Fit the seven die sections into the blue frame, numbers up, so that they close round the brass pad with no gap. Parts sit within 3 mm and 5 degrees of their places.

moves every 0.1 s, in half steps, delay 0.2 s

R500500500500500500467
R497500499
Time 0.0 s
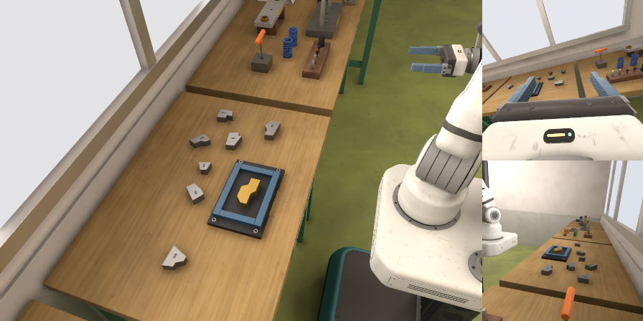C549 R610656475404506527528518594110e632576418

R493502498501496497500
R480508497503488492500
R463518497508480486500
R447526495511472483500
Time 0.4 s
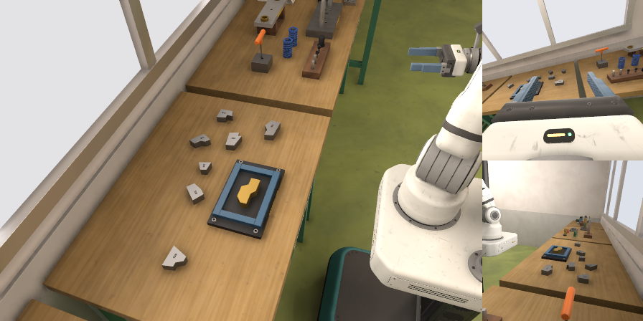C549 R609656474404508525526517595093e632576418

R434532491515462477500
R428534492518456476500
R425536490521454477500
R427536490521452477500
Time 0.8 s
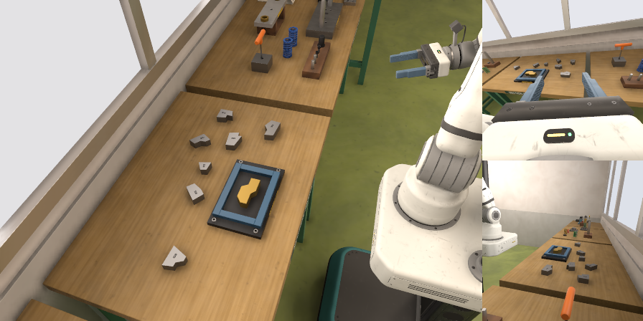C549 R595663473402522500501504600077e626576423

R430536491524450478500
R430534491527450481500
R430534491528450483500
R431534493528450485500
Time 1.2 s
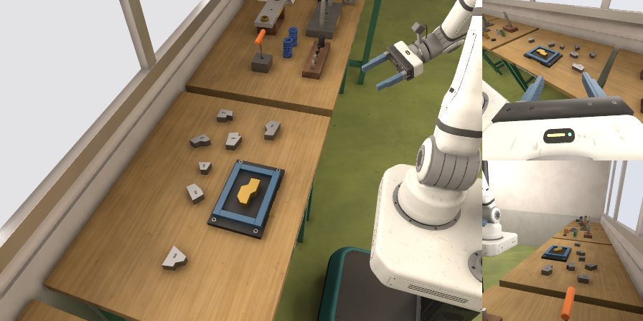C549 R581670471411538474469491595077e619577428

R433536494529448487500
R433536494530448488500
R431534495531448490500
R432532496529448493500
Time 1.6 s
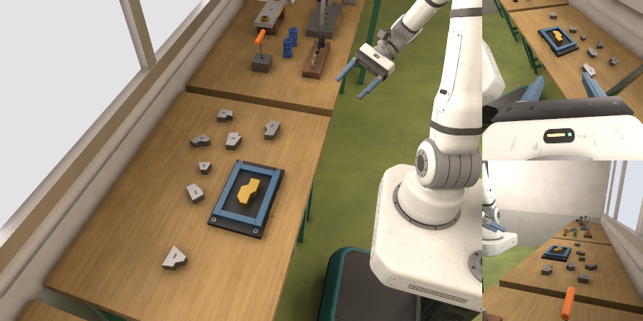C549 R567678470431554453434479572077e609578433

R433532498529448493500
R431532499530448495500
R430532497529450497500
R429532500530450499500
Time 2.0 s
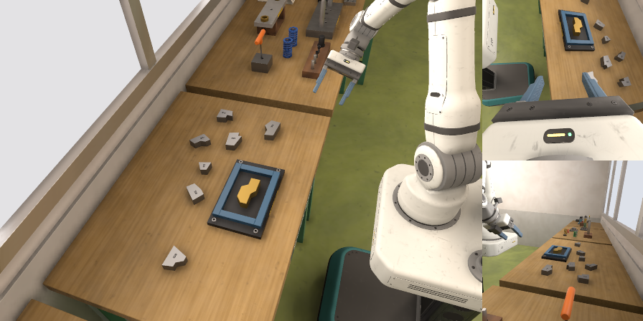C549 R550686469458571444409470530077e593581436

R430532502530450499500
R427530500529450502500
R425530501527450502500
R425528501527450502500
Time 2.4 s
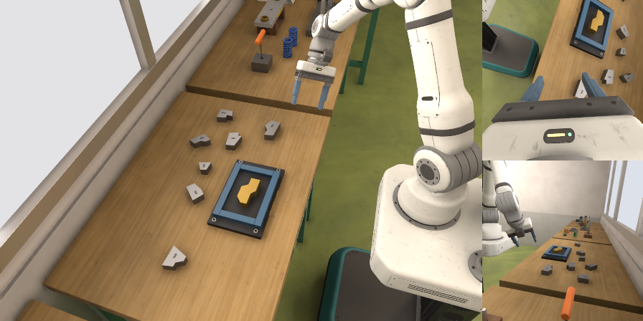C549 R537692469477582447405469493077e584584437

R423528500527450504500
R421528501527450504500
R421528501526452505500
R420528499524452506500
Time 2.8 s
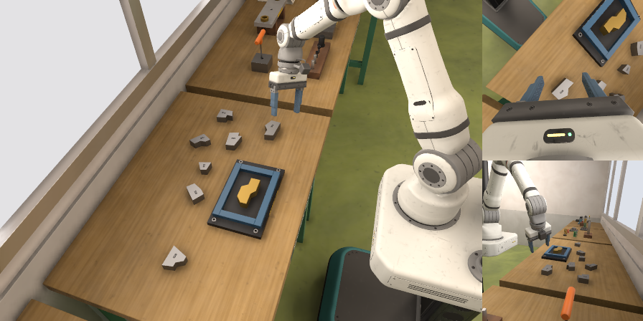C549 R521698469493591459416472453077e571587436

R419526497524452508500
R418524498524454508500
R415524497524454508500
R415526497524454506500
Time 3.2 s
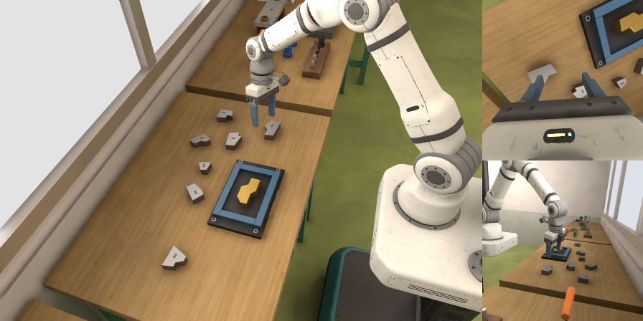C549 R501705469502597477444482419077e557594432

R416524494522454507500
R422520492520458507500
R433516494517466506500
R453510495513476506500
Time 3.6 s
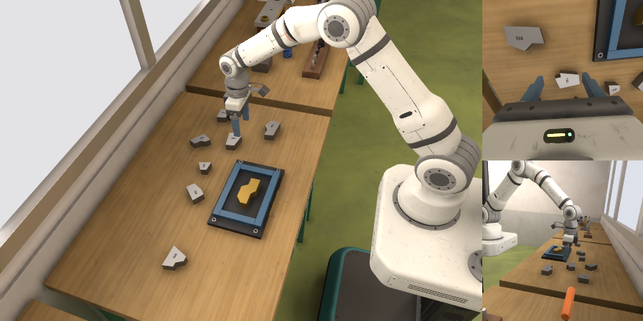C549 R483710468502600494474495403077e546600429

R475506497506486504500
R491502499
R497500499
hold
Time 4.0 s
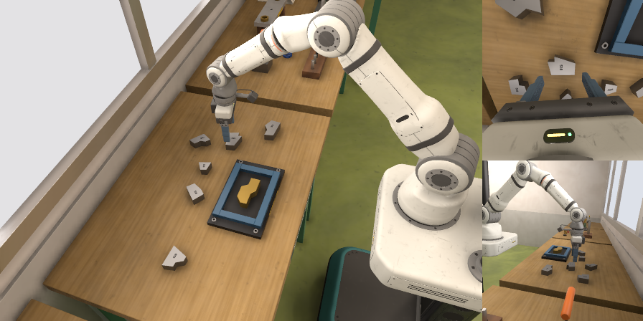C549 R477712468500600500487500401077e543602427

hold
R503500501502500499500
hold
R500500500500500500500
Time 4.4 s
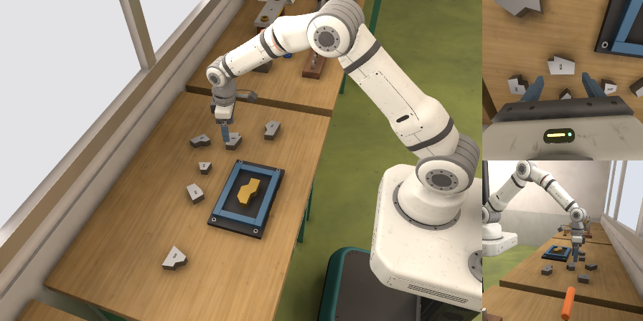C549 R477712468500600500486500401077e542602427

R500506500
R502518499
R504538499499500498500
R504548500
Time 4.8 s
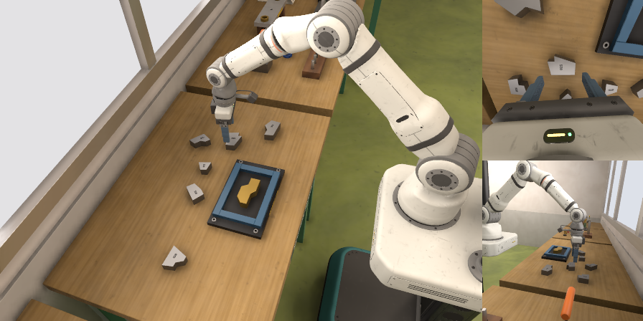C549 R477713468500600500487500401077e542602427

R501540502
R500522500
R500508500
hold
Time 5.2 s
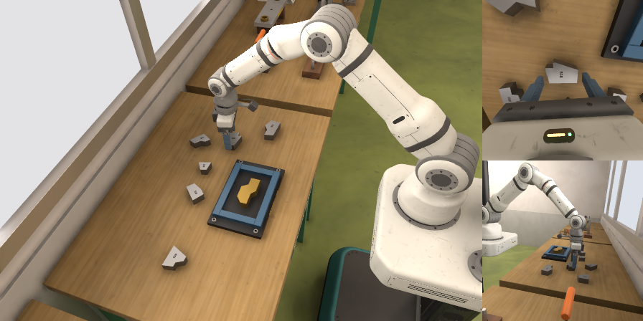C549 R477722468501600500487500401077e539607429

hold
R502500499500500500460
R502500499500500500460
R500498500500500500460
hold
R500500500500500500460
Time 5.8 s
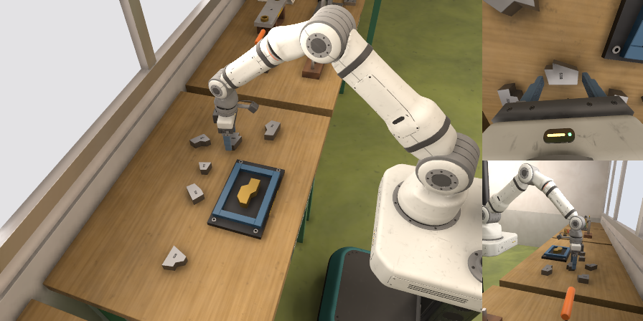C549 R477722468501600500487500401072e539607429

R500500500500500500460
R500500500500500500490
R500498500500500500490
R500492500500500500490
R501478497500504500500
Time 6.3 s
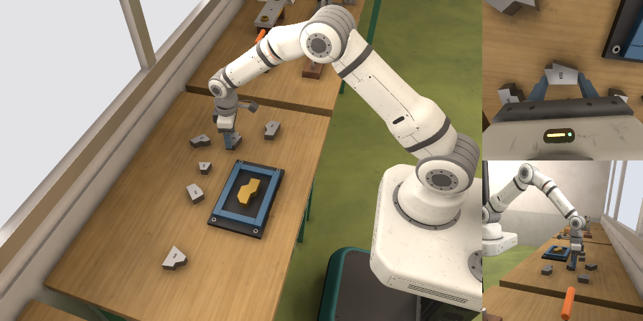C549 R477722468501600500487500401060e539607429

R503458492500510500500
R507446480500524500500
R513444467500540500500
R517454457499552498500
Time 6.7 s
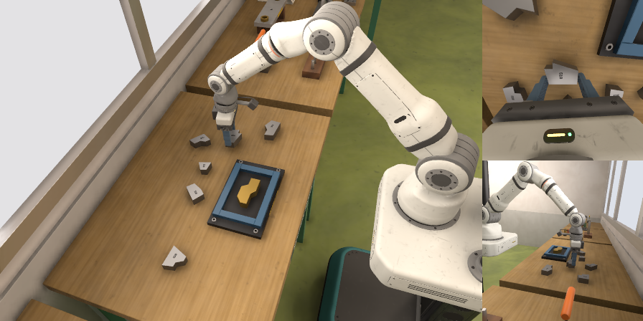C549 R477717467501600500481500402060e541604428

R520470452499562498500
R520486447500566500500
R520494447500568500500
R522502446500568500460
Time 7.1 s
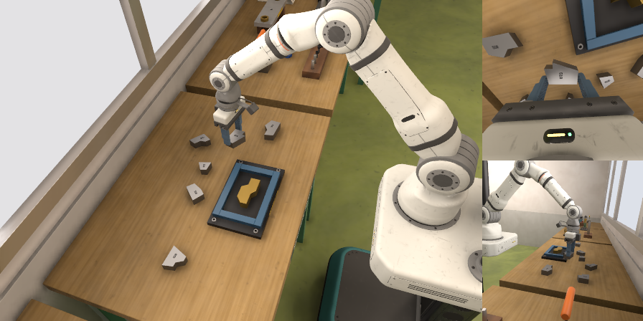C549 R481709458501600500444501417055e545596422

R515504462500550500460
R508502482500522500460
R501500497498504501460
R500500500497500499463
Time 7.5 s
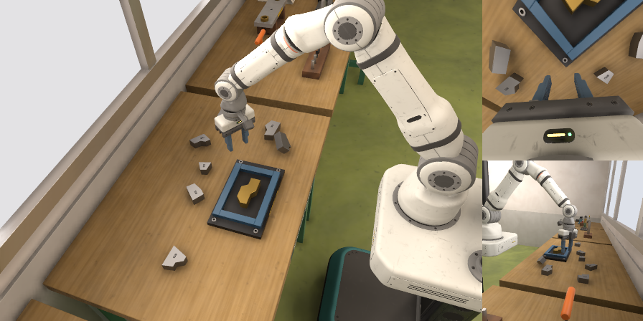C549 R485709448501600500415501447036e548591416

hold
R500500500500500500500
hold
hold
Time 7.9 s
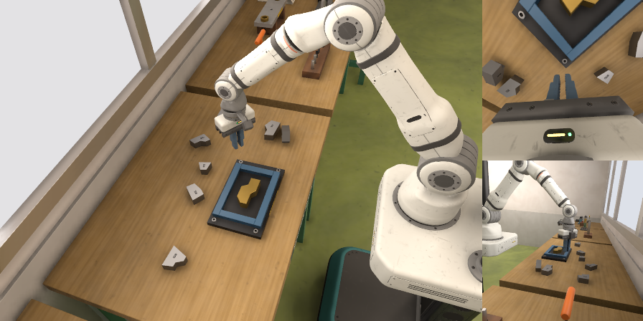C549 R485709448502600499415501447005e548592416

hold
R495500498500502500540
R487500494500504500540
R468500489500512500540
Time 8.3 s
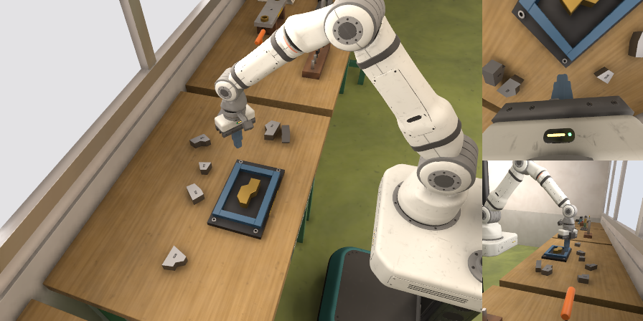C549 R484709448501600499415501447000e548592416

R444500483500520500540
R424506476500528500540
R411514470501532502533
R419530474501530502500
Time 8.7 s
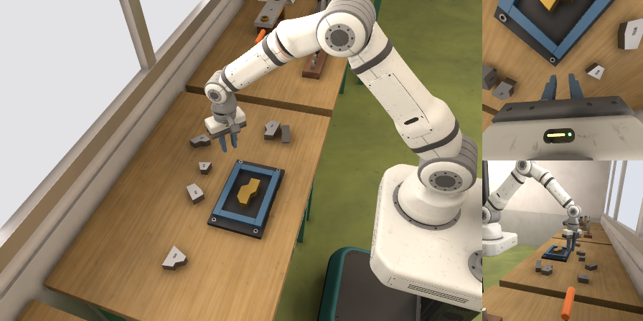C549 R476709445501600499410501457028e544595416

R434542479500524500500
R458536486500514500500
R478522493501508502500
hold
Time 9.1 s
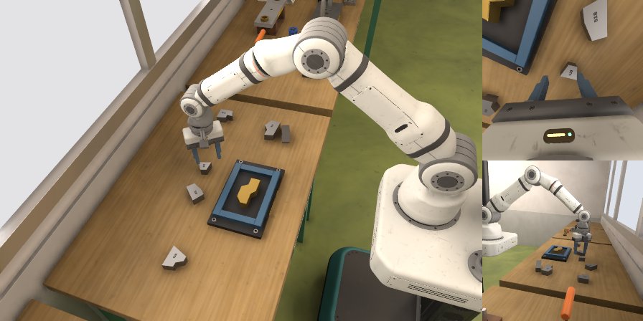C549 R459717440502600500403502476056e532607414

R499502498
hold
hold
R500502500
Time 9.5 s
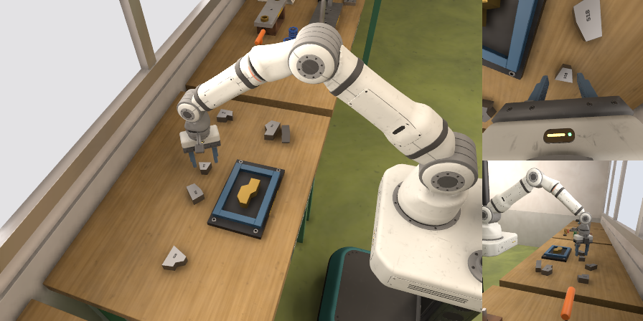C549 R458718440501600500403501478056e531608414

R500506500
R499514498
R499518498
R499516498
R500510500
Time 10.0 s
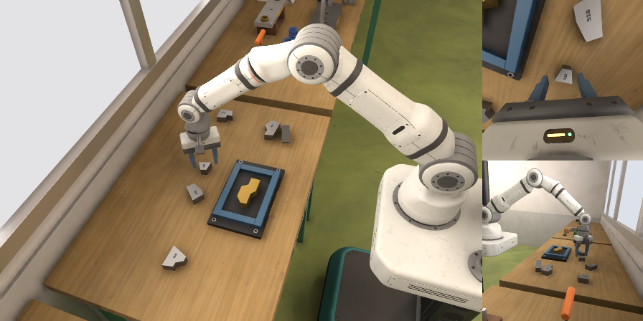C549 R458719440501600500403501478056e530609414

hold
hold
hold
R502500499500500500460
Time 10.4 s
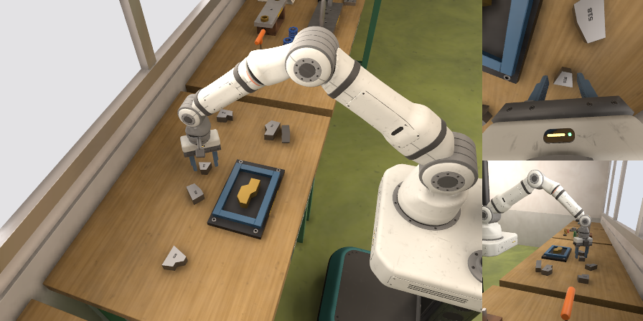C549 R458722440501600500403501478056e529610414

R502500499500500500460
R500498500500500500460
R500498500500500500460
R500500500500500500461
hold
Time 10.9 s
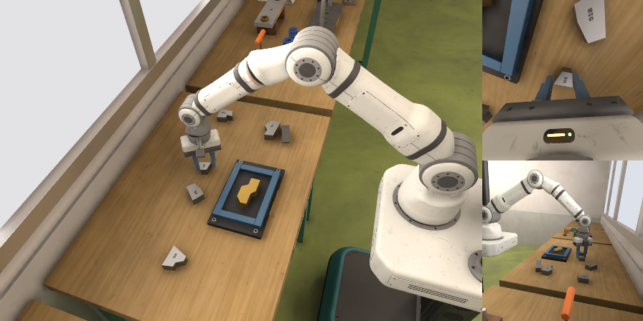C549 R458722440501600500403501478038e529610414

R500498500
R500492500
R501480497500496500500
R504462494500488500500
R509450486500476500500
